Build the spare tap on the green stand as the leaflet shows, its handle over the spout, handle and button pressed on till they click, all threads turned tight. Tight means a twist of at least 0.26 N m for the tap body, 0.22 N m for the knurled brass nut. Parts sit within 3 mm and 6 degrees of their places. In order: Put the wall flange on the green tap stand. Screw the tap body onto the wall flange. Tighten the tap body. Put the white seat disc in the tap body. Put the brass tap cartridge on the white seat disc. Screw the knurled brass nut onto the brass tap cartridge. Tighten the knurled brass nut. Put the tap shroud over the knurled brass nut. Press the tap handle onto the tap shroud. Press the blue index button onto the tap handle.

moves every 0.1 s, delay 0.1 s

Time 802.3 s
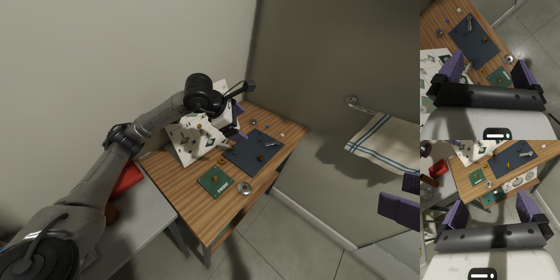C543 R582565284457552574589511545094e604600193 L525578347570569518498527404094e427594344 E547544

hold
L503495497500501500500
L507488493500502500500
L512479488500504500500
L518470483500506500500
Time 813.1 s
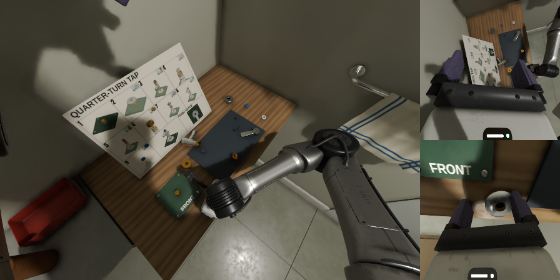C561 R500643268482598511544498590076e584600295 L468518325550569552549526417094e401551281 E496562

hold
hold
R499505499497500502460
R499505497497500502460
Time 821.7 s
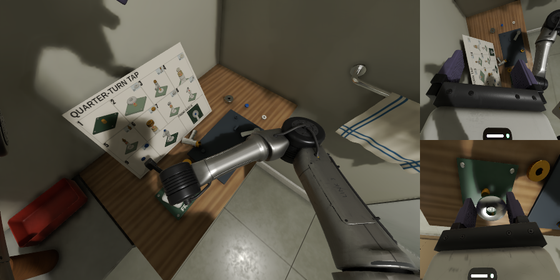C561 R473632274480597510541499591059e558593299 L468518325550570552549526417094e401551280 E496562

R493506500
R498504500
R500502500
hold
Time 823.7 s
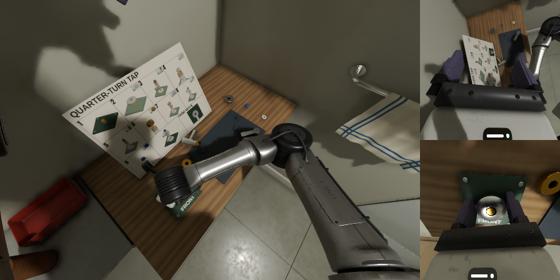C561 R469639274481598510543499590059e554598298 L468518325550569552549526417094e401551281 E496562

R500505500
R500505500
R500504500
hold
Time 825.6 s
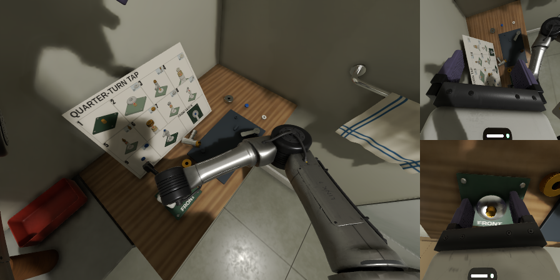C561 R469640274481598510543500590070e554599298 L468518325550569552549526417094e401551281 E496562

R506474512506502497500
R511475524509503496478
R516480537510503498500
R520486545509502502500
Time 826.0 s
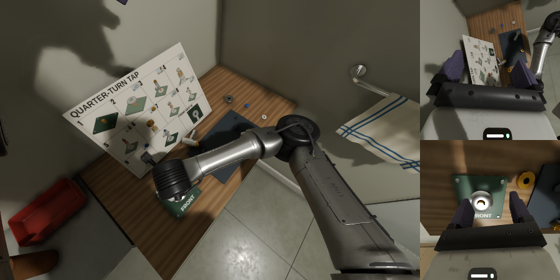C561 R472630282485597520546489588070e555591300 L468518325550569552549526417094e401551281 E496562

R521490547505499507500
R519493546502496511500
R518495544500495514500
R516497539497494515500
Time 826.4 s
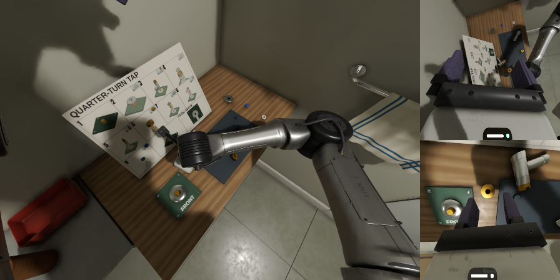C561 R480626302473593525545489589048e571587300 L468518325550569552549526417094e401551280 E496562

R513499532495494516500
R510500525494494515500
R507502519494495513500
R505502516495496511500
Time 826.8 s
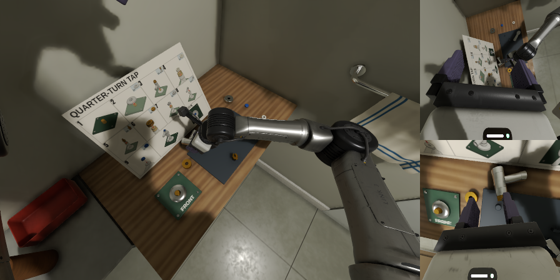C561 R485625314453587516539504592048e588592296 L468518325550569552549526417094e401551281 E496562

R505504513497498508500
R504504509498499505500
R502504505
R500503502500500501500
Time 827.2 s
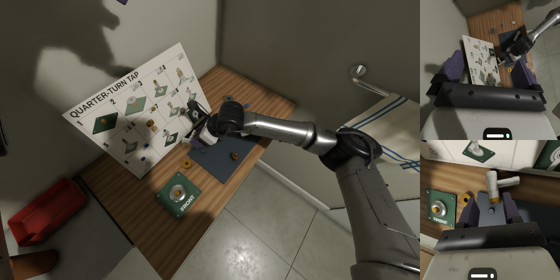C561 R487627320442581509534514593048e592596293 L468518325550569552549526417094e401551281 E496562

hold
hold
hold
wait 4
R498504500
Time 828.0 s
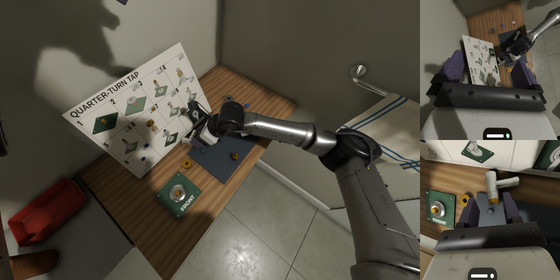C561 R487628320441580509534514593048e593597293 L468518325550569552549526417094e401551281 E496562

R496509501
R494515502501499500500
R492519503e493505501
R493519502e493506500
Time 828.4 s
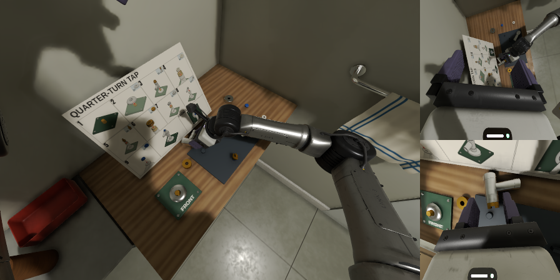C561 R485632321441580509533513594048e591599293 L468518325550570552549526417094e401551281 E496562

R494516502
R496511501
R497507500
hold
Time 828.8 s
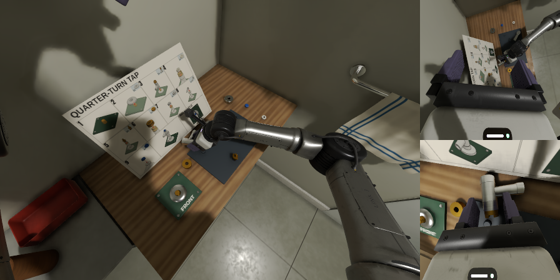C561 R483639321441580509533513594048e588602293 L468518325550570552549526417094e401551281 E496562

R500501500
R501500500500500500460
R500500500500500500460
R500500500500500500460
hold
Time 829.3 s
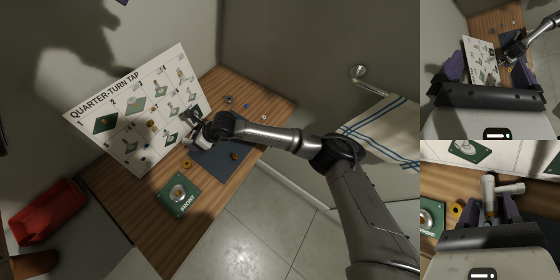C561 R483639321441580510533513594048e588602292 L468518325550569552549526417094e401551281 E496562

R500500500500500500460
R500500500500500500467
hold
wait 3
R500491500
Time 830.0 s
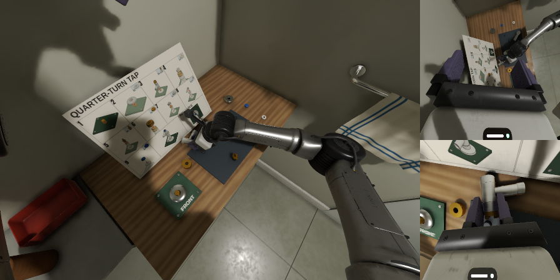C561 R483639321441580510533513594029e588602292 L468518325550569552549526417094e401551281 E496562

R500482499499501500500
R498474492492505500500
R496473484484511500500
R494477477477515499500
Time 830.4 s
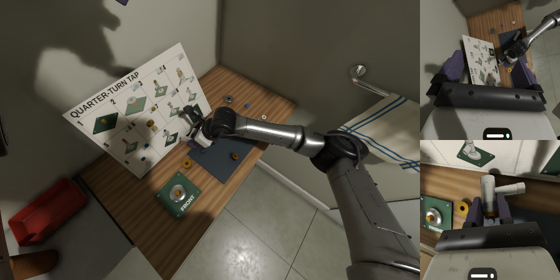C561 R483633320442581507536518592029e588599294 L468518325550569552549526417094e401551281 E496562

R493484473472518497500
R493489472471519495500
R493491472471520494500
R493492472472520493500
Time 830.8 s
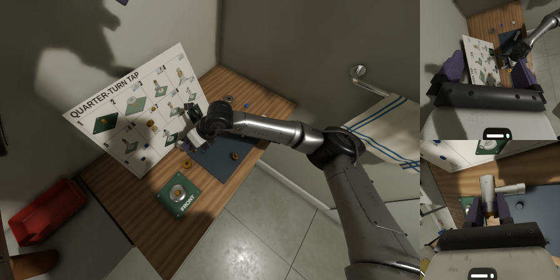C561 R480625309445583490559546566029e584598295 L468518325550570552549526417094e401551281 E496562

R493494471472520491500e490499503
R493495471473519489500e488497504
R493495472473519488500
R494496472474519486500
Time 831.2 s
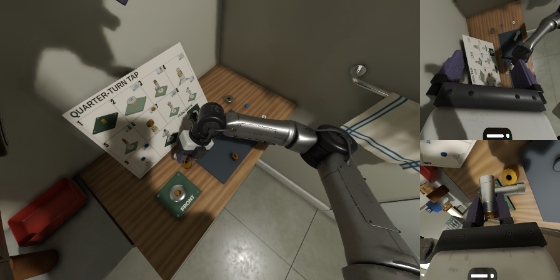C561 R477622296451582471580556523029e580597296 L468518325550570552549526417094e401551281 E496562

R494497472474519484500
R494498472475518483500
R494499473476518482500
R495500476479516483500
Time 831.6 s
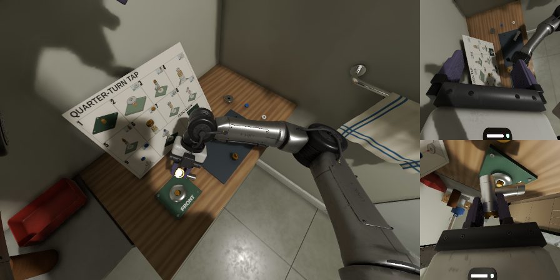C561 R474621284458578453591536480029e574598297 L468518325550570552549526417094e401551281 E496562

R495501480483513485500
R497502485487509488500
R498503489491506492500
R499503494495503495500
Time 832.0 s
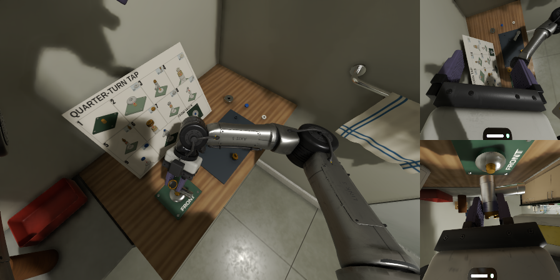C561 R472622275465572441589507456029e570598298 L468518325550570552549526417094e401551281 E496562

R499503497498502497500
hold
hold
hold
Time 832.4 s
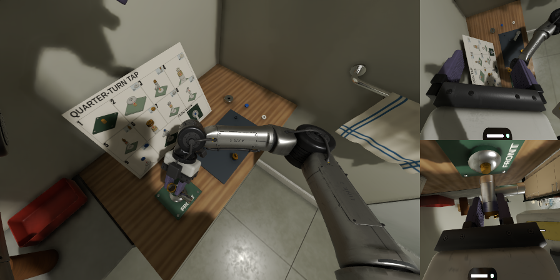C561 R472623273466571439588500452029e569599298 L468518325550569552549526417094e401551281 E496562

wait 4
R500501500499500500500
R501503500499502500500
R501505501498503500500
R501506501498503500500
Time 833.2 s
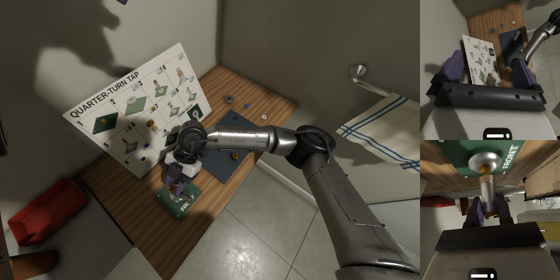C561 R472624273465571438587499450029e569599297 L468518325550569552549526417094e401551281 E496562

R500505500
R499505500
R499505500
R500505500
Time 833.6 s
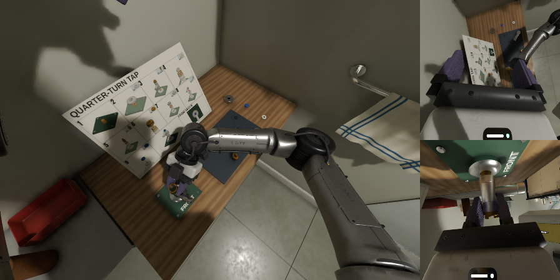C561 R472626273464570438586499449029e570601297 L468518325550569552549526417094e401551281 E496562

R501503500
R500500500
R500500501
hold
hold
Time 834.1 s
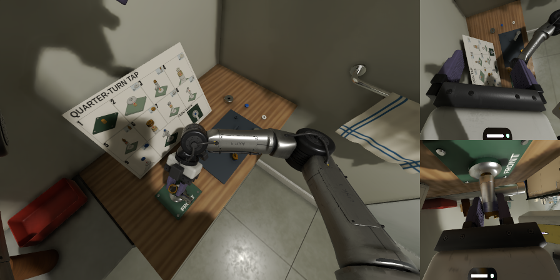C561 R472627273464570438586499449029e570602296 L468518325550569552549526417094e401551281 E496562

hold
hold
R500500501500500500514
hold
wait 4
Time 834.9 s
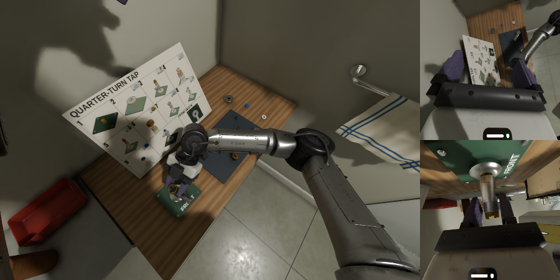C561 R472627273464570438586499449040e570602296 L468518325550569552549526417094e401551281 E496562

hold
R501494501
R503487505
R506480508503499499500
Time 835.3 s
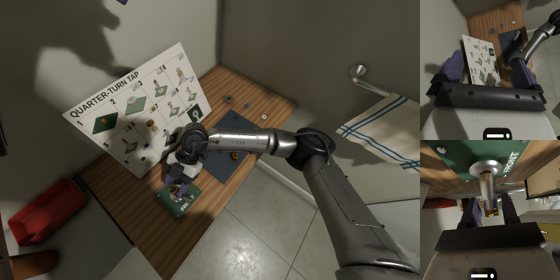C561 R472625274464570438586499449043e570601297 L468518325550570552549526417094e401551281 E496562

R508476509507498498460
R509481507515495496460
R510492505524491494460
R511500503528489491500
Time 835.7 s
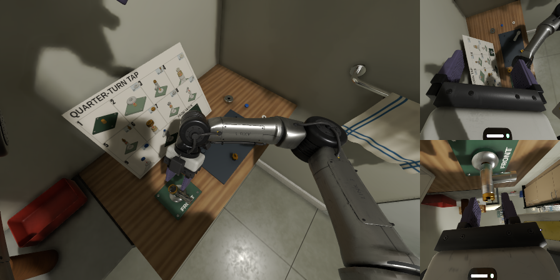C561 R476617277470581449589503454043e571592299 L468518325550569552549526417094e401551280 E496562

R511502503529488490461
R511501503528488489500
R512501504527488487500
R509513503521490489500
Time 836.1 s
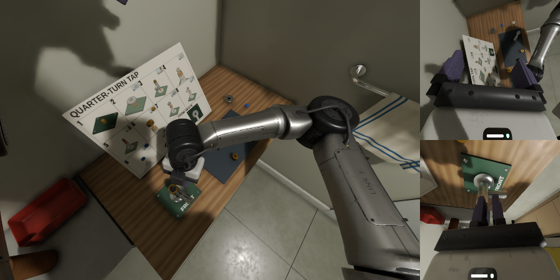C561 R481618278490598484596505473008e566577302 L468518325550569552549526417094e401551281 E496562

R505528502512494493500
R502534500505497497500
R501531500
R501521500
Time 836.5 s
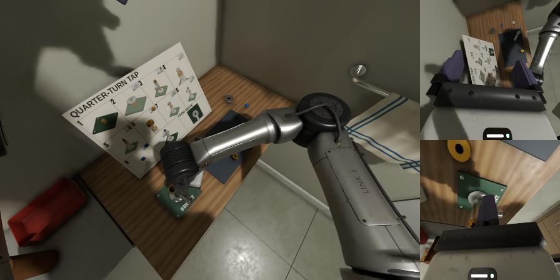C561 R483629279500600500598500481000e561575302 L468518325550570552549526417094e401551281 E496562

hold
hold
hold
R503501491
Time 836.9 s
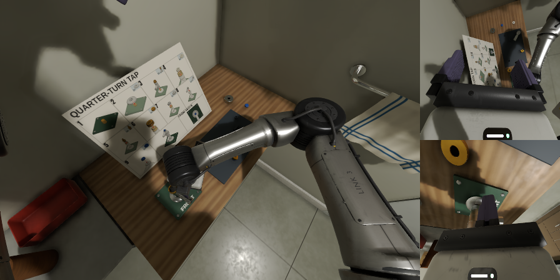C561 R483633279500600500598500481000e561578302 L468518325550569552549526417094e401551281 E496562

R506501480
R502501470
R493501464
R478501466
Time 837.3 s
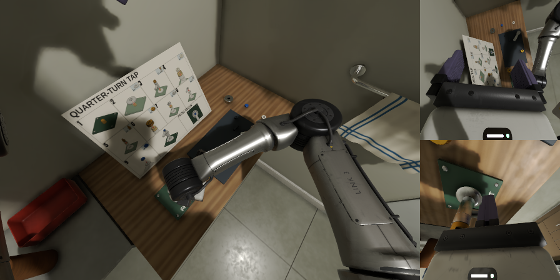C561 R484633270500600501598500481000e560579302 L468518325550569552549526417094e401551280 E496562

R467500473
R460500486
R458500502
R462500519
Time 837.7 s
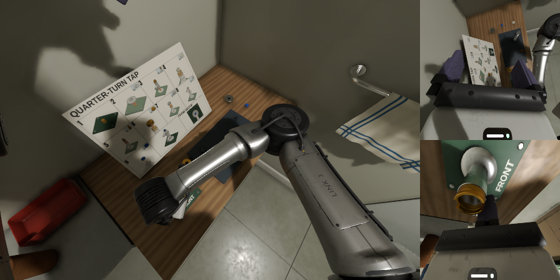C561 R470633261500600500598500481000e543581300 L468518325550570552549526417094e401551281 E496562

R470500531
R485500540
R501500543
R518500540
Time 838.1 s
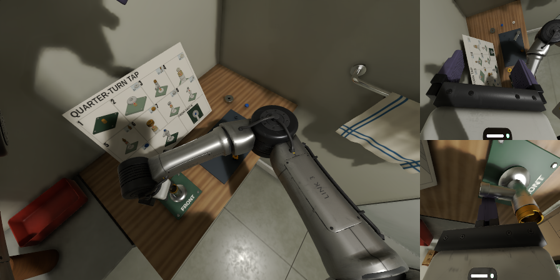C561 R459633275500600500598500481000e537581299 L468518325550570552549526417094e401551281 E496562

R531500532
R539500517
R543500501e542494505
R540500484
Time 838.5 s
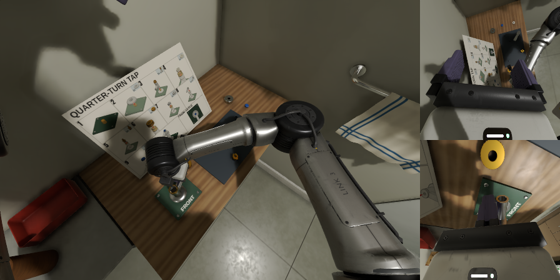C561 R473633285500600500598501481000e551580301 L468517325550569552549526417094e401551280 E496562

R532500472
R517501462
R503501457
R486501459
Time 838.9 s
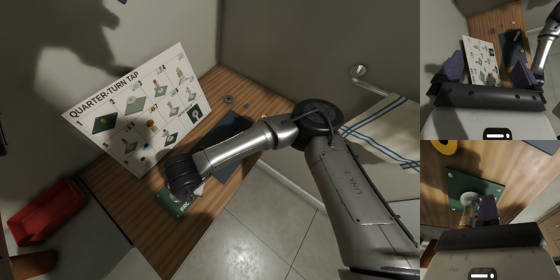C561 R484633272499600501598501481000e561579302 L468517325550569552549526417094e401551280 E496562

R473500466
R462500480
R458500493
R460501511
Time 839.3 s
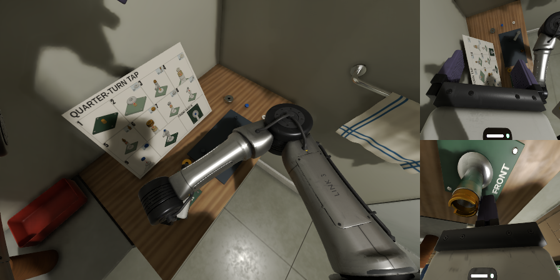C561 R472633261500600501598500481000e545581301 L468517325550570552549526417094e401551281 E496562

R465500526
R478499537
R493500542
R511500542
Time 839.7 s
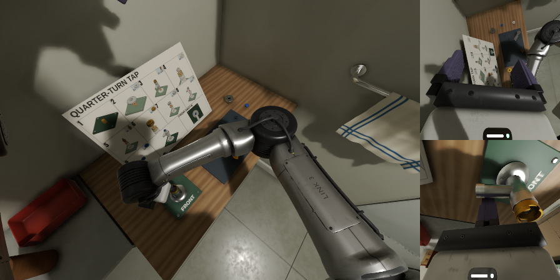C561 R459633272500600500598500481000e536581298 L468517325550570552549526417094e401551281 E496562

R525500536
R536500524
R542500510
R541500492
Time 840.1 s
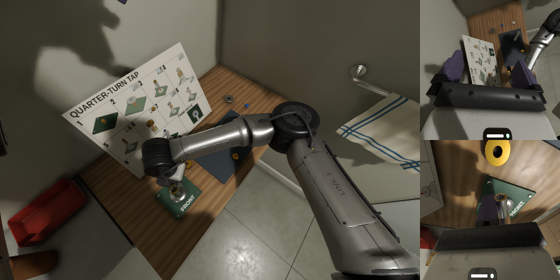C561 R471633285500600500598500481000e549580301 L468517325550569552549526417094e401551280 E496562

R536501477
R524501465e513500500
R511501459e497499500
R494500458
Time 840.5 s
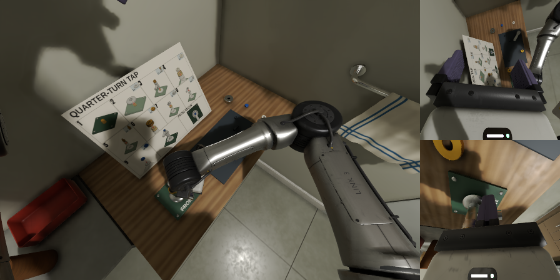C561 R484634274499600501598501481000e561580302 L468517325550569552549526417094e401551280 E496562

R479500462
R466500474
R460500485
R458500503
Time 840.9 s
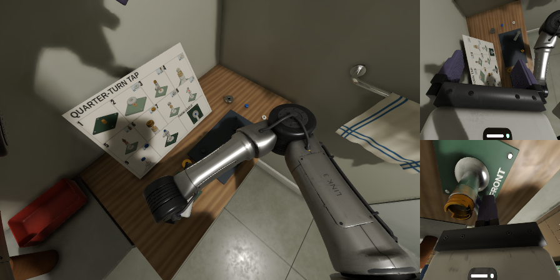C561 R474634261500600501598500481000e548582301 L468518325550570552549526417094e401551281 E496562

R461500519
R472500533
R486500541
R504500543
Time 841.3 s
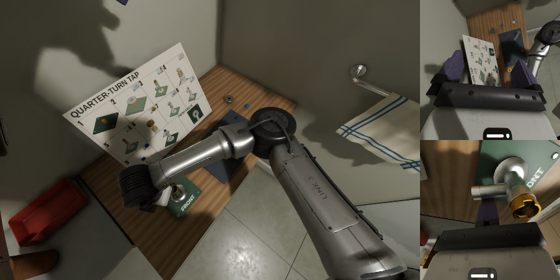C561 R460634270500600500598500481000e536582298 L468518325550570552549526417094e401551281 E496562

R517500539
R525500529
R526500518
R517500508
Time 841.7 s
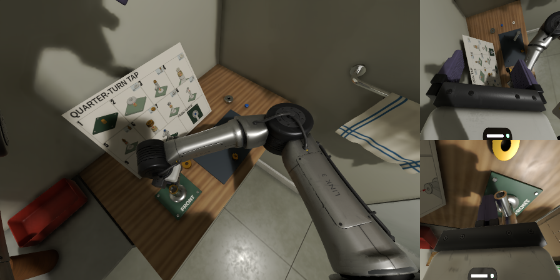C561 R467634285500600500598500481000e545581300 L468518325550569552549526417094e401551280 E496562

hold
hold
hold
R513501500
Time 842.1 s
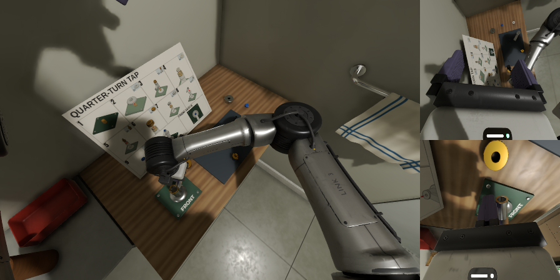C561 R470634286500600500598500481000e550581301 L468518325550569552549526417094e401551281 E496562

R526501499
R532501493
R529500486
R521500480
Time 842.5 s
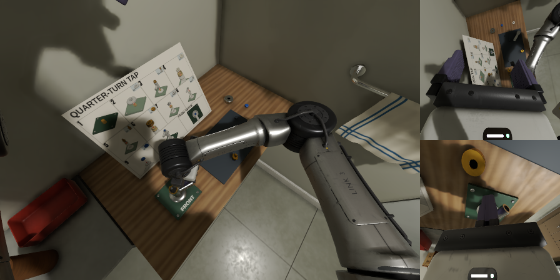C561 R480634284500600501598501481000e558581302 L468518325550569552549526417094e401551280 E496562

R514500477
R511500482
R507500486
R502500487
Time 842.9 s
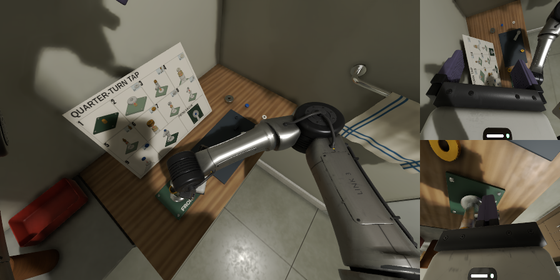C561 R485634276499600501598502481000e563581302 L468518325550570552549526417094e401551281 E496562

R499500487
R496500490
R495500493
hold
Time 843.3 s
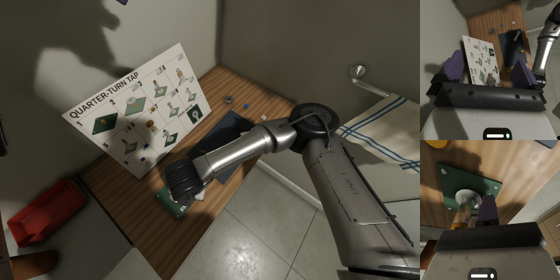C561 R485634272500600501598500481000e561582302 L468518325550569552549526417094e401551280 E496562

hold
hold
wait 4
R496500496
hold
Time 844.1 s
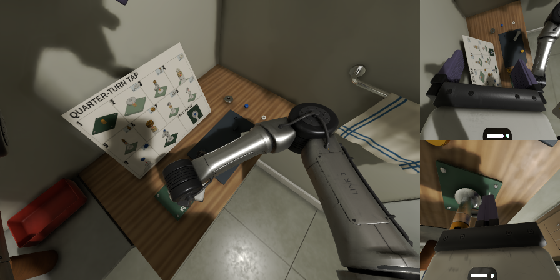C561 R485634272500600501598500481000e560582302 L468518325550569552549526417094e401551280 E496562

R496500496
hold
hold
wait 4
R499500499
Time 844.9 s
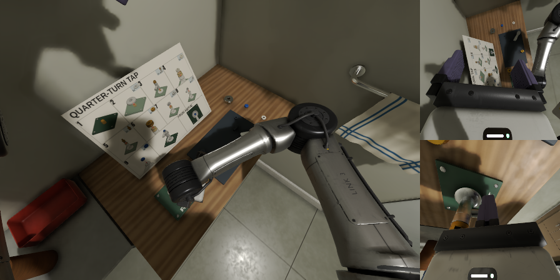C561 R484634271501600501598500481000e559582302 L468518325550569552549526417094e401551280 E496562

R502498502500500500500
R502490502e502490501
R501480501e501483502
R500468501
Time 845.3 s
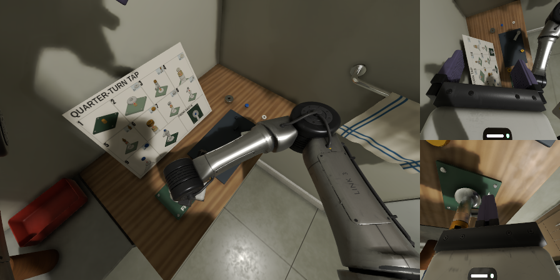C561 R485633272501600501598499481000e561580302 L468518325550570552549526417094e401551281 E496562

R501461503501500501537
R510470514507500503500
R522485527514500505500
R531495537517500506500
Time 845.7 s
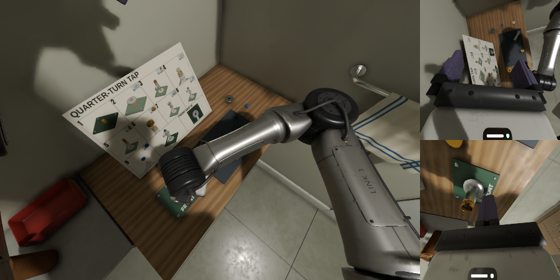C561 R487619274498600505598503481000e564571303 L468517325550570552549526417094e401551280 E496562

R534498541516500506500
R535500542512500504500
R536501542509500503500
R537503541506500502500e548500484
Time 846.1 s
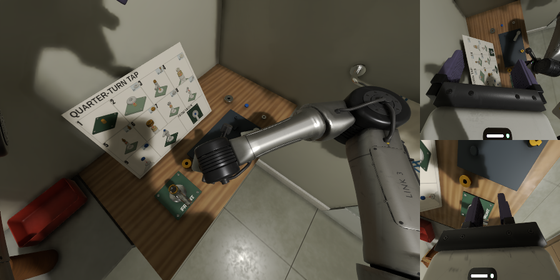C561 R501617292490596527597515483035e584568300 L468518325550569552549526417094e401551281 E496562

R538504540e544499482
R537504541e540500482
R536504540e534503483
R536504540e529502484
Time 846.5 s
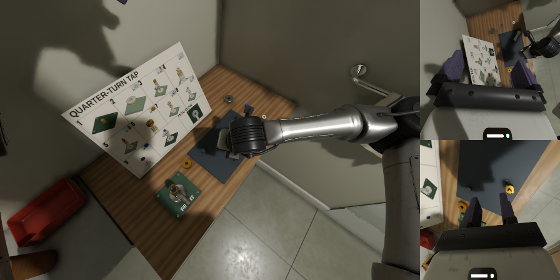C561 R517618309488594532597517484037e604568292 L468517326550570552549526417094e401551281 E496562

R537506540500500500500e525503485
R537507539498500499500e520502487
R537507538495500498500e515502490
R537508538492500497500e508500495
